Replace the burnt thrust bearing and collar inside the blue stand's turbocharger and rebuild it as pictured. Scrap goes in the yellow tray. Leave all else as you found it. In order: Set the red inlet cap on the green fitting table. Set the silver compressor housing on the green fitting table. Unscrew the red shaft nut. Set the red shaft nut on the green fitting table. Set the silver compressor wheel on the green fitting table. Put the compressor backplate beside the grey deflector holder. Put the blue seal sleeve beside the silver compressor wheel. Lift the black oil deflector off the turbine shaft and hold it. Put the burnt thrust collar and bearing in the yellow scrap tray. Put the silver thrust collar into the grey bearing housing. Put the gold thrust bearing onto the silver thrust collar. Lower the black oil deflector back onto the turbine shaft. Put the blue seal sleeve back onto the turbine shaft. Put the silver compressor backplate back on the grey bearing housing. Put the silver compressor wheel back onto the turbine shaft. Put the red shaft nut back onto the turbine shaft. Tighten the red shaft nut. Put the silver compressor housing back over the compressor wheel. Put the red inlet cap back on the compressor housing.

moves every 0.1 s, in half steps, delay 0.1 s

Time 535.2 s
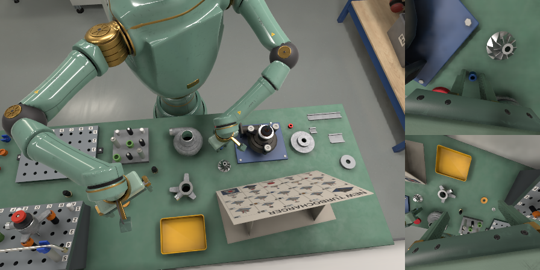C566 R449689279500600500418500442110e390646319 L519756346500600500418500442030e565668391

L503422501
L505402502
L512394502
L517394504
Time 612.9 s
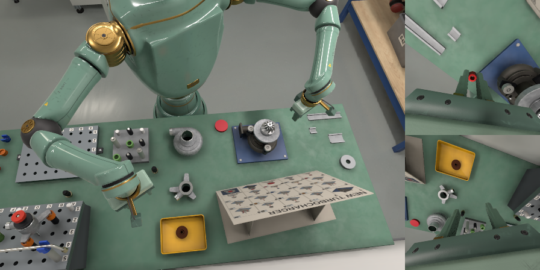C566 R453696282500600500419500442058e392660318 L595731370500600499418500442018e602657440

L464394480e494436485
Re504506498 L447404472
L433416463
L417438456
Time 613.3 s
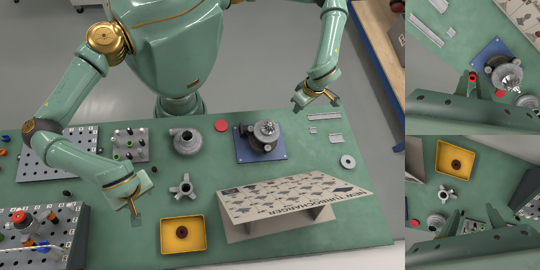C566 R453697283500600500419500442058e393660318 L586710365500600500419500442018e601645437

L411456452
L408482451
L412502454
L437524468
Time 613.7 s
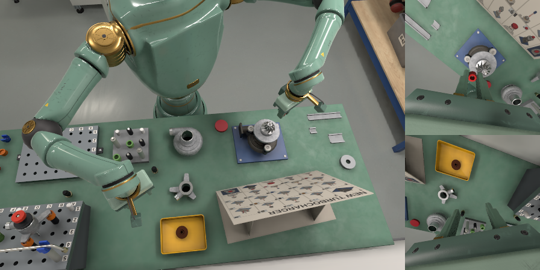C566 R453696282500600500419500442058e393661317 L567703355500600501418501442018e595638423

L470536484
L492528497
hold
hold
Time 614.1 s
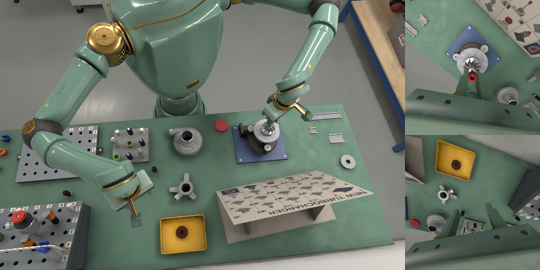C566 R453696282500600500419500442058e393661317 L561708352500600500418500442018e591640416

R498500501
L500500500
L500504500
L499510503
